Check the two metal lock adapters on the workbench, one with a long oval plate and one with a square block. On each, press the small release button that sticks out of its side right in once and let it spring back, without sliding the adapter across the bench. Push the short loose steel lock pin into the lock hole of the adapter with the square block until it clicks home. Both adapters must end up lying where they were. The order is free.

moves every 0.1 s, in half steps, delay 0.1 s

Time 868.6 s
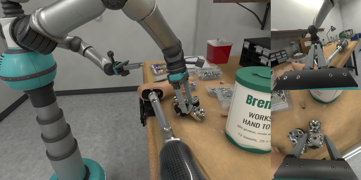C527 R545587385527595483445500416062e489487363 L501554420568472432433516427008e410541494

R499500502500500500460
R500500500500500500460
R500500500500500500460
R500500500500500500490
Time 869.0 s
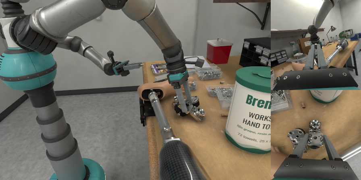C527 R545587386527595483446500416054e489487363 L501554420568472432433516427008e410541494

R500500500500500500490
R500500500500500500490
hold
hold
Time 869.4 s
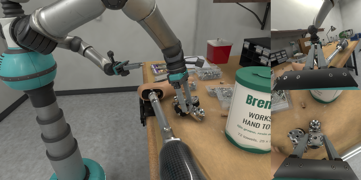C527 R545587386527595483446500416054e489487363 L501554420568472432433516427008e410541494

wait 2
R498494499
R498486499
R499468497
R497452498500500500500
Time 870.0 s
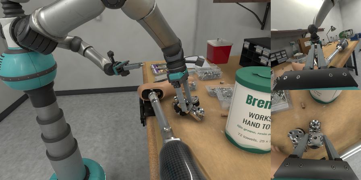C527 R545585385526595483446500416054e488486363 L501554420568472432433516427008e410541494

R495438501503500502500
R492434509508502507500
R488440523514502511500
R489446538520504514500
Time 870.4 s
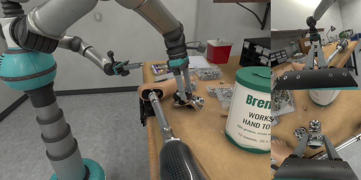C527 R543572386522597487445502417054e484481358 L501554420568472432433516427008e410541494

R487450544524504519500
R485452547525504520500
R485450547525506520500
R485450547525506520500 L501500498
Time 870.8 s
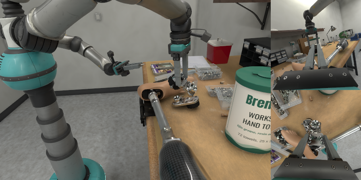C527 R540562396508600504441508420054e483482355 L501554420568472432433516427008e410541494

R485450547527504521500 L507496492
R486450546527504521500 L516492482
R487450544525506520500 L529488468
R487454541523506516500 L535486461
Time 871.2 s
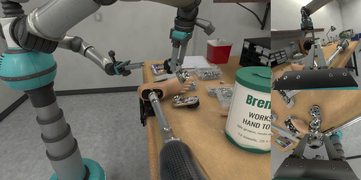C527 R536551406491597524436513424054e484484356 L503553418568472432433516427008e411541493

R491464530518504513500 L531488465
R493476519511502509500 L520492475
R497488510507500504500 L510496487
hold
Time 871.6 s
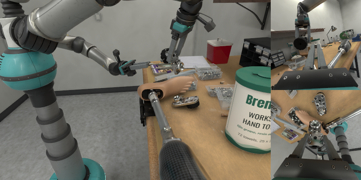C527 R534545412483592535433516427054e485484357 L509551411568472432433516427008e417541486

L499498502
R500498500
hold
L500500500
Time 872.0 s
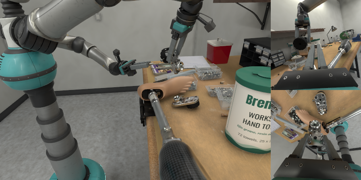C527 R534545412483592536434516427054e485485357 L510551411568472432433516427008e417540485

L505498496
L511494486
R500498500 L522490476
L532486466
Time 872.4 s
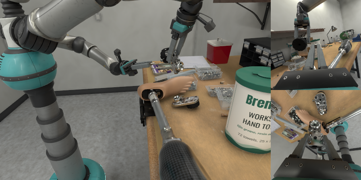C527 R534545412483592536434516427054e485485357 L511550409568472432433516427008e418540484

L535484465
L530486474500498500500
L525490489
L520494502
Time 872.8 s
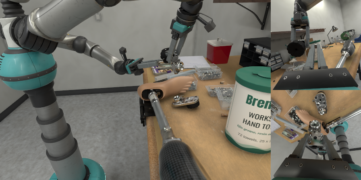C527 R534545412483592536434516427054e485485357 L519547403568472432433516427008e423538475

L516494512
L518494520
L522496525
L526496527
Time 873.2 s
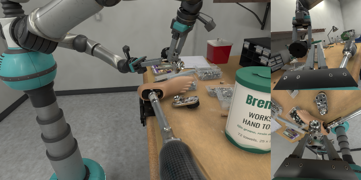C527 R535544413485592537433518428054e485485357 L522546405567472431433516428008e425537472

L525494529
L524494531
L524496531
hold
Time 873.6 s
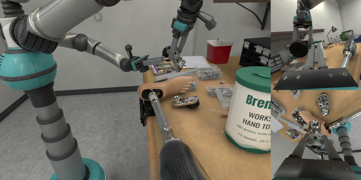C527 R536543414487591539432520429054e485484357 L523545406565472430431517429008e426535470

hold
hold
L510498518
L502502508
L488506497
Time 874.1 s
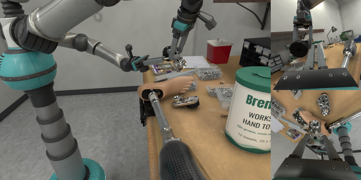C527 R536543413487591539432520429054e485484357 L523545406566472430431517429008e426535470

L473510491
L460514508
L454518533
L461516553
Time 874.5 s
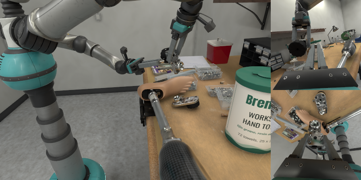C527 R534545412483592536433516427054e485485357 L518548405568472432434516427008e423539477

L476514567
L504504570
L526496565
L533492550
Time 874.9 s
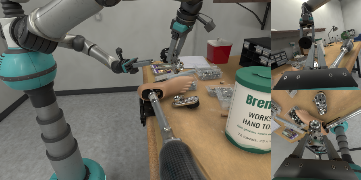C527 R534545412483592536434516427054e485485357 L513550418568472432434516427008e418538486

L527494533
L516496517
hold
hold
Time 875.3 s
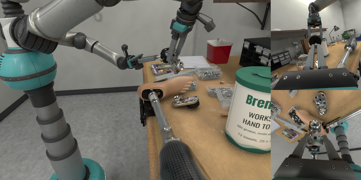C527 R534545412483592536434516427054e485485357 L518549427568472432434516427008e420535484

hold
L508500495
L513500489
L513500487
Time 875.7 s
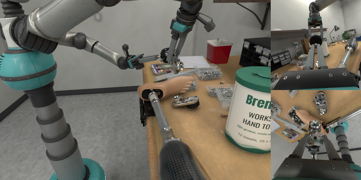C527 R534545412483592536434516427054e485485357 L520549426568472432434516427008e421535483

L508498491
L506498494
L505498496
L503498495
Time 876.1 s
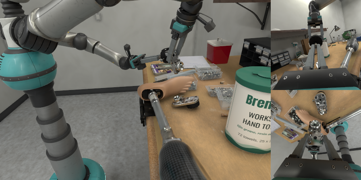C527 R534545412483592536434516427054e485485357 L522549424568472432434516427008e422535480

L502498497
L502498497
L502498497
L505498496
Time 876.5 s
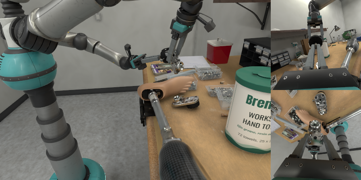C527 R534545412483592536434516427054e485485357 L522548423568472432434516427008e423535479

L505498496
L504498493
L507496492
L504498493
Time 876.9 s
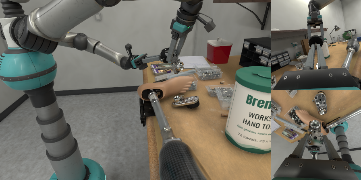C527 R534545412483592536433516427054e485485357 L524548422568472432434516427008e424535478

hold
hold
L504496493
L508496491
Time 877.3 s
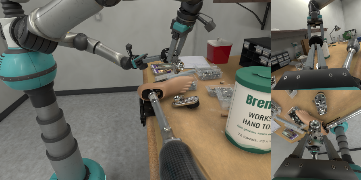C527 R534545412484592536433516427054e485485357 L524548422568472432434516427008e424535477

L511494486
L513492482
L514492480
L514492480
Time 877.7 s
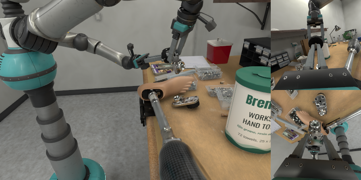C527 R535544411485592536433517428054e485484357 L526547420568472432434516427008e425535474

L512490479
L512490479
hold
hold
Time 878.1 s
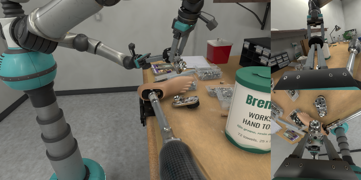C527 R536544411486593535433517428054e485484357 L528547419568472432434516427008e426535471

hold
hold
L502494489
L497496493
L494498499
